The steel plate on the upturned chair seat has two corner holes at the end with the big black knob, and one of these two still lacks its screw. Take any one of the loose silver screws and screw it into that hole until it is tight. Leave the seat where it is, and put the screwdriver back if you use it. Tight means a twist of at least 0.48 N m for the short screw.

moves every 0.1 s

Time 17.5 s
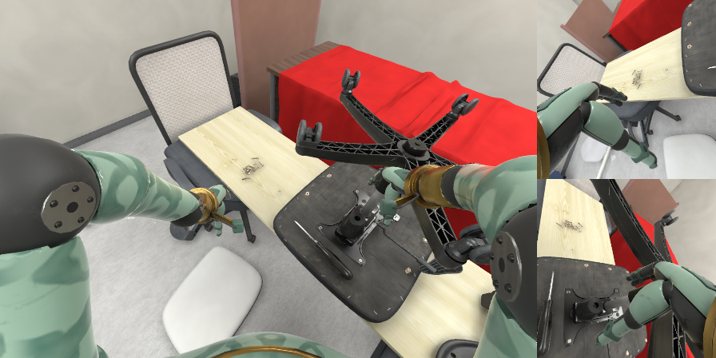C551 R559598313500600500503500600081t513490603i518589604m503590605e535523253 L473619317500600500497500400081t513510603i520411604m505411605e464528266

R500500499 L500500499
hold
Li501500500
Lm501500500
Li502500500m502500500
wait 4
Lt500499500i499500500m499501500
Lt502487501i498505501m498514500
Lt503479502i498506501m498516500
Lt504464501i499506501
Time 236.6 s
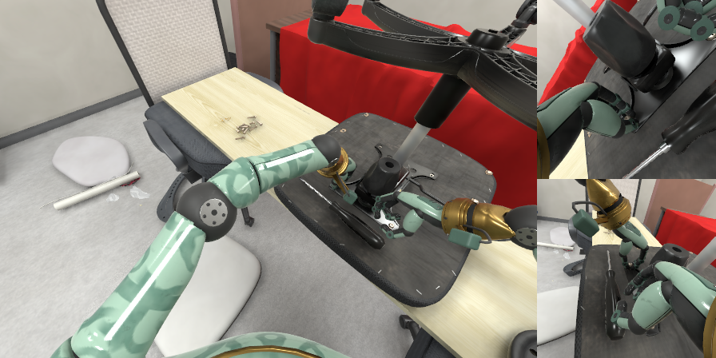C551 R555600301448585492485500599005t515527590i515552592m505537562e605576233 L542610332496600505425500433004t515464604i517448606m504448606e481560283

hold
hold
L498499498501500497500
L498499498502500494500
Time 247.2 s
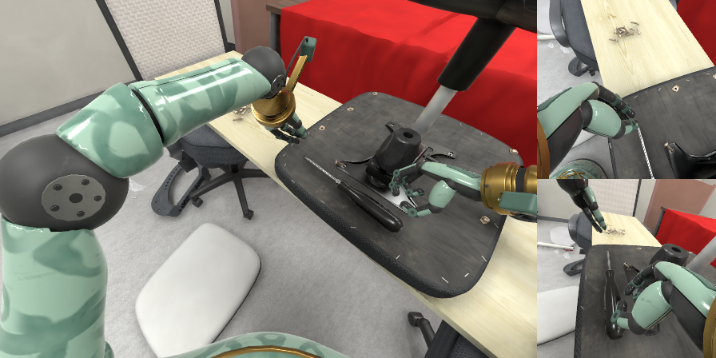C551 R555579301449585492485500599005t515527590i515552592m505537562e604568238 L517573335572568512561446443004t514464603i517448606m504448606e464533272

Re499505503 Le503512502
R499501499
hold
hold
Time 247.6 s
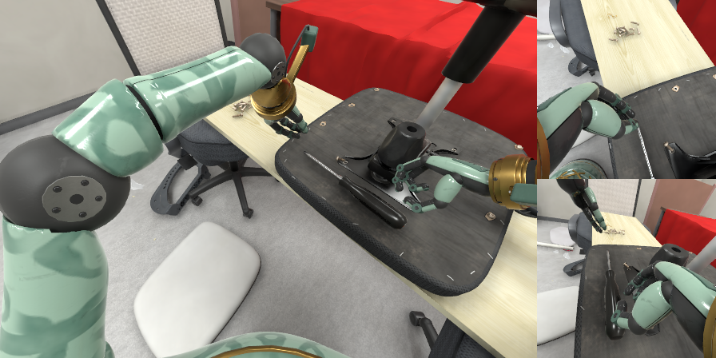C551 R555577301449585492485500599005t515527590i515552592m505537562e604566238 L517570336572568513561446443004t514464603i517448606m504448606e465533272

hold
R494500503500502496500t500501500i500499500
R488499508500505493500t500502500i500498499
R482498512500507490500t500501500i500499500
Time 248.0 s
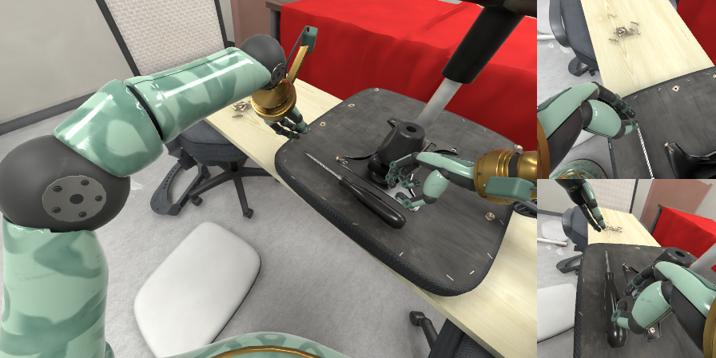C551 R552577304454589494490501599004t515528590i515551591m505537562e603563240 L517570336572568513561446443004t514464603i517448606m504448606e464533272

R479498515500509488500t500501499i500498499
R478498517501510487500t500503499i501496499m500500497
R479499517501510487500t500499500i500500501m500499500
R481501519501509487500t500499501i500501501m500500501
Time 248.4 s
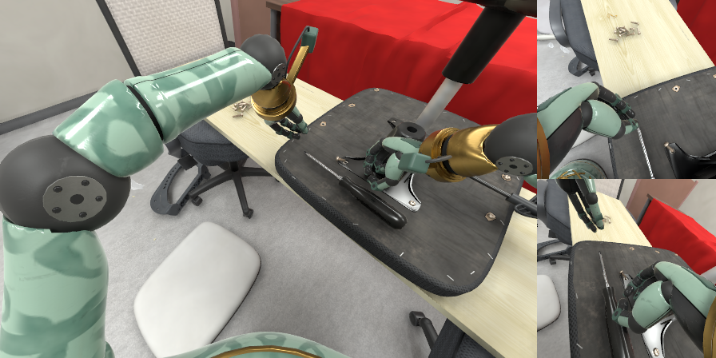C551 R544577312473596500505502600001t515529589i515549591m505536561e595549249 L517570335572568513561446443004t514464603i517448606m504448606e465533272

R485504522501509487500t499499501
R491508526501510487500
R496511529501510487500
R498513531501509487500
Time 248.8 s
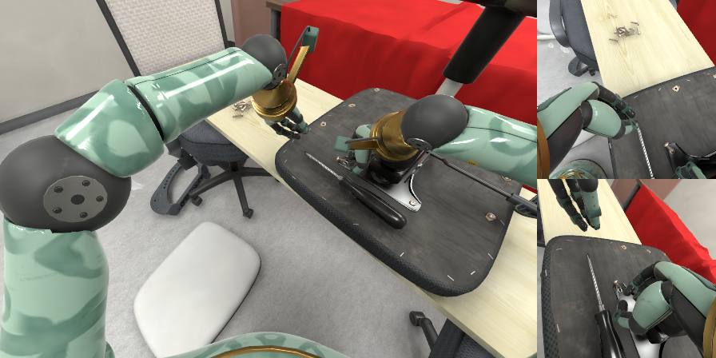C551 R541581324493600503519499598003t514528590i515551592m505537563e582539260 L517570335572568513561446443004t514464603i517448606m504448606e465533272

R499515530501509488500
R502516524501506491500
R505516517501503495500
R505513510
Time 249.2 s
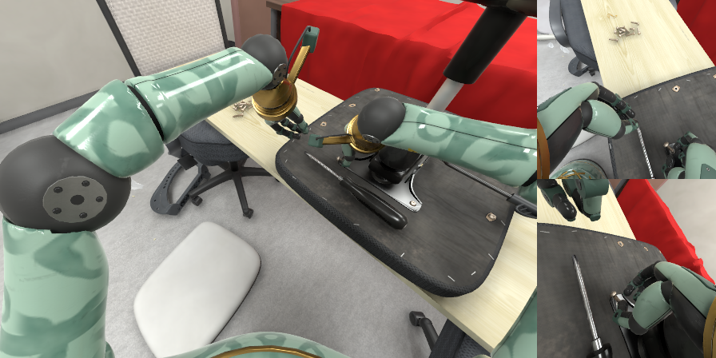C551 R542587333505600503526496596003t514528590i515551592m505537563e573539268 L517570335572568513561446443004t514464603i517448606m504448606e465533271

R503510504
R501507501501500500500
R500505500
hold
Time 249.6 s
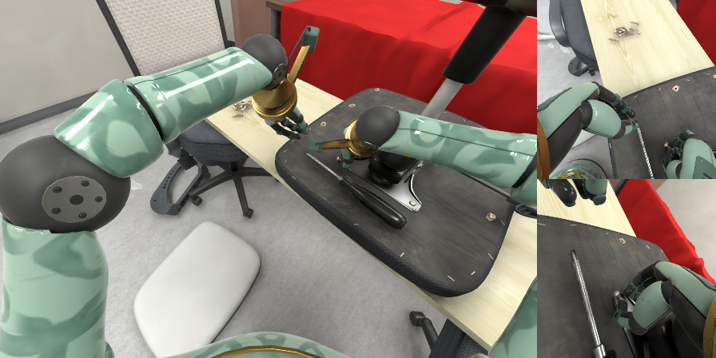C551 R543590335505600504527495596003t514528590i515551592m505537563e573540269 L517570335572568513561446443004t514464603i517448606m504448606e465533271

hold
hold
R499501498500506501500
R499502498499510502500
R499502499499507501500
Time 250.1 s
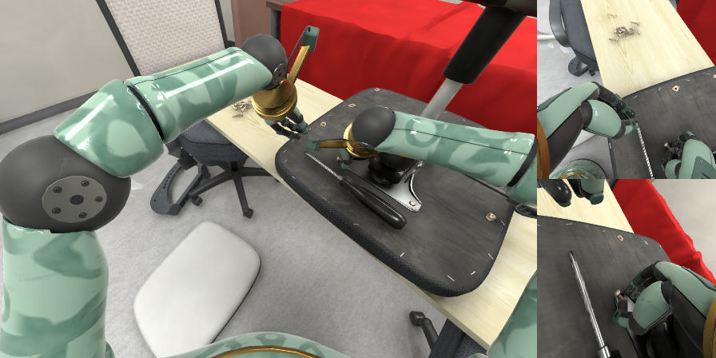C551 R543591334504600503534496594003t514528590i515551592m505537563e572540270 L517570335572568513561446443004t514464603i517448606m504448606e465533271

hold
hold
R499501498500500500500t500504500i500496500
Rt500505500i500495500
